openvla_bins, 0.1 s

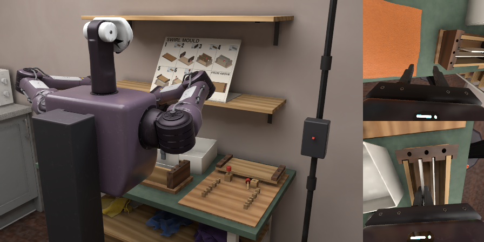R -76 157 1534, 1 95 30, -51 26 -82, 3. L -353 103 1626, 23 96 16, 83 -11 -55, 50. Base. Camera 1588, 0 -95 -30

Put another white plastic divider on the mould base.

128 130 129 128 128 128 1 128 128 128 128 128 128 115 128 128 128
